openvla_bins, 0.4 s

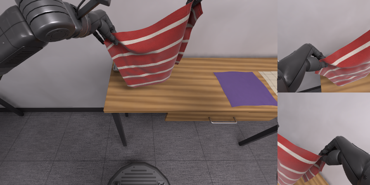R 155 -265 359, -23 26 94, -40 -90 16, 0, tips 13 42 124, 23 48 125, 4 51 126, -12 47 122, -27 49 109. L -80 -179 422, 40 30 86, 9 93 -37, 0, tips 14 -43 125, 22 -51 126, 8 -50 126, -13 -47 121, -28 -49 109. Base. Head 0 50. Camera 1379, 0 -61 -79

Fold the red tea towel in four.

133 154 126 121 153 152 0 128 128 128 128 128 128 128 128 128 128 128 128 128 128 128 121 133 109 130 99 148 0 128 128 128 128 128 128 128 128 128 128 128 128 128 128 128 128 128 128 128 128
